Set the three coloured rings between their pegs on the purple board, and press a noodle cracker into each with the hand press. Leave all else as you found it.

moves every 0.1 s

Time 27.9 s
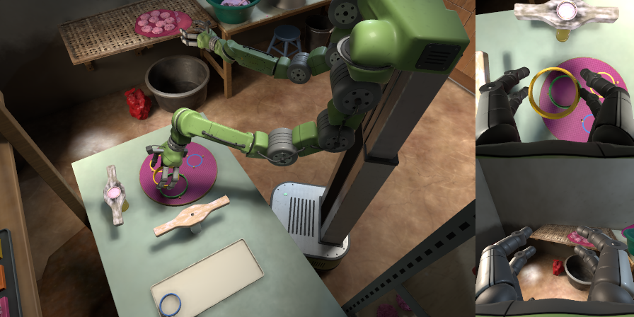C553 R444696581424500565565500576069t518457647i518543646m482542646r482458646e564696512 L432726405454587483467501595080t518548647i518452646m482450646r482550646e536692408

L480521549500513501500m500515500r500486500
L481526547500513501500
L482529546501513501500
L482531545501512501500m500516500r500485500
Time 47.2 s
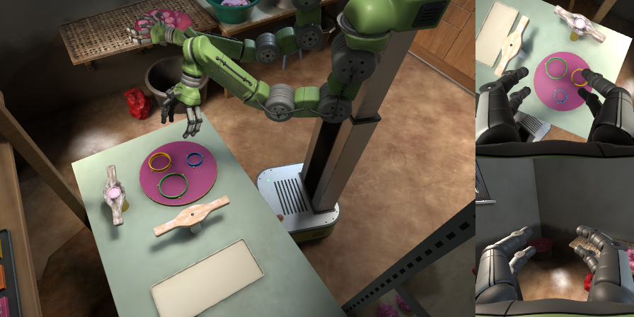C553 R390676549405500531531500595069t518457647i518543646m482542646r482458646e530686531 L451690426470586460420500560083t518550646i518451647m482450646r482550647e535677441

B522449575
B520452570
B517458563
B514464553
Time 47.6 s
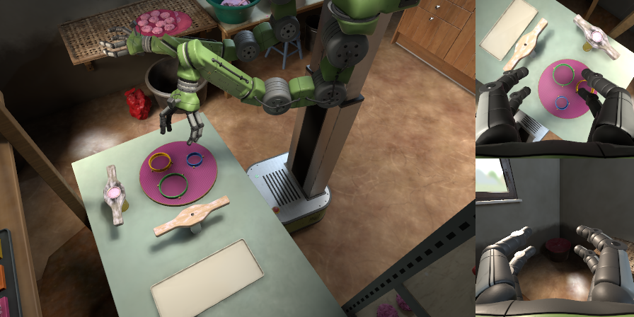C553 R369676527401500512512500599069t518457647i518543646m482542646r482458646e509687536 L453690417478586454410500543083t518550646i518451647m482450646r482550647e532677449

B511472542
B508480529
B504489516
hold
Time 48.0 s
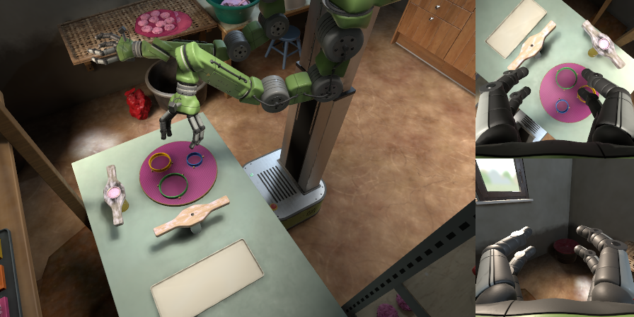C553 R363676517400500504504500600069t518457647i518543646m482542646r482458646e500687536 L454690414482586453407500536083t518550646i518451647m482450646r482550647e531677452

hold
hold
hold
hold
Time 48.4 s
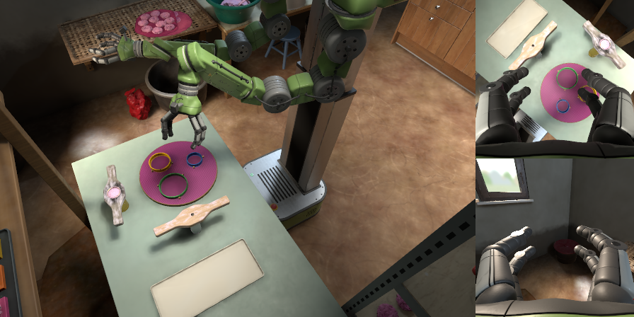C553 R364676516400500504504500600069t518457647i518543646m482542646r482458646e500687536 L455690413481586453407500536083t518550646i518451647m482450646r482550647e531677452

hold
hold
hold
hold
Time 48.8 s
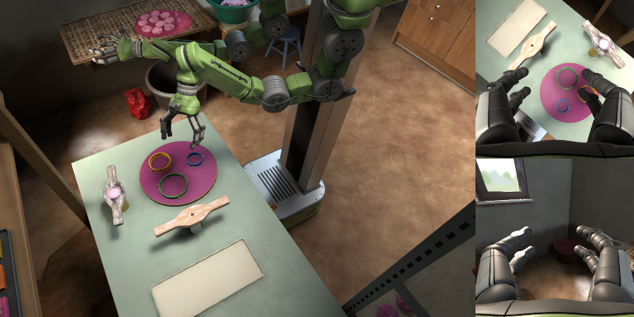C553 R363676517400500504504500600069t518457647i518543646m482542646r482458646e499687536 L454690414482586453407500536083t518550646i518451647m482450646r482550647e531677452

hold
R502502500 L502502500
R501507500e498508499 L501508500e499508500
R501513500e498515499 L501514500e498515499
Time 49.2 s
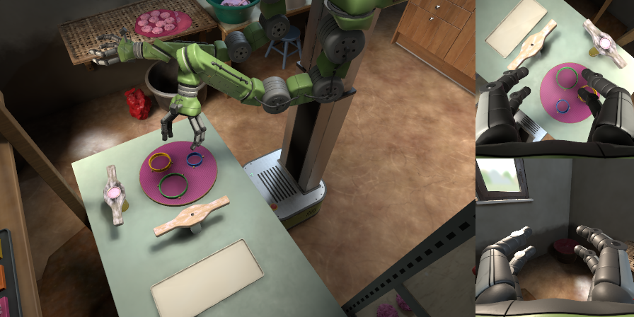C553 R364678517400500504504500600069t518457647i518543646m482542646r482458646e500688536 L455692414482586453407500536083t518550646i518451647m482450646r482550647e531678452

R501519500e498520499 L501519500e498520499
R501523500e499522500 L501522500e500522500
R501526500e499524500 L501526500e500524500
R502524500e499524500 L501525500e500525500
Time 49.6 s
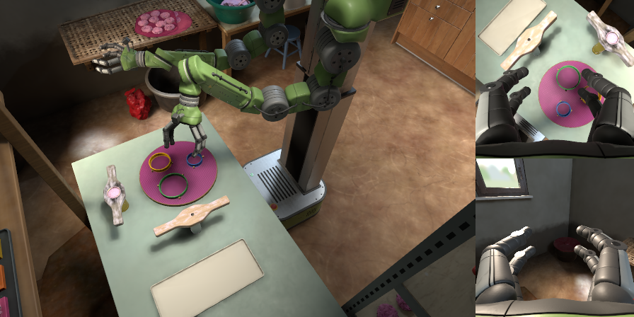C553 R363689517400500504504500600069t518457647i518543646m482542646r482458646e500697536 L454702414482586453407500536083t518550646i518451647m482450646r482550647e531687452

R502523500e499524499 L502524500e499524500
R501522500e499523499 L502522500e499523499
R501521500e498523499 L501522500e499522499
R501520500e499522499 L501521499e498522499
